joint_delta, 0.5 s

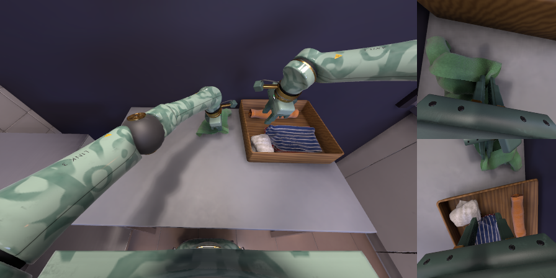R joints 122 41 -127 101 -104 66 -52, 553 -226 968, 25 5 -97, 97 0 25, 39. L joints 80 -12 -84 25 100 -72 -36, 627 -56 824, 16 -25 -95, -99 1 -17, 9. Torso joints 308. Base. Head 0 52. Camera 153 0 1336, 62 0 -79, 0 -100 0

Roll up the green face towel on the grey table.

L502477508452505503470499 B500500500 E501500
